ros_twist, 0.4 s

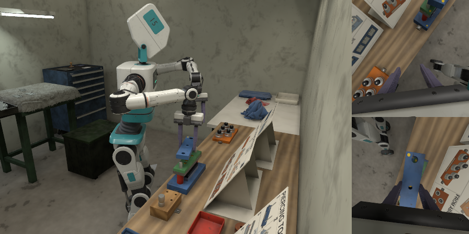R 346 -474 167, -1 -1 -100, 97 -23 0, 56. L 411 -132 172, 7 -20 -98, -94 -33 0, 68. Base. Camera 304 -1550 687, -1 94 -33, 100 2 2

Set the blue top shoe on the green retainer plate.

right_twist: {linear: {x: 0.011, y: -0.032, z: -0.014}, angular: {x: -0.02, y: -0.01, z: -0.43}}
right_gripper: {position: 0.046}
left_twist: {linear: {x: 0.000, y: 0.000, z: 0.000}, angular: {x: 0.00, y: 0.00, z: 0.00}}
left_gripper: {position: 0.068}
cmd_vel: {linear: {x: 0.000, y: 0.000}, angular: {z: 0.000}}
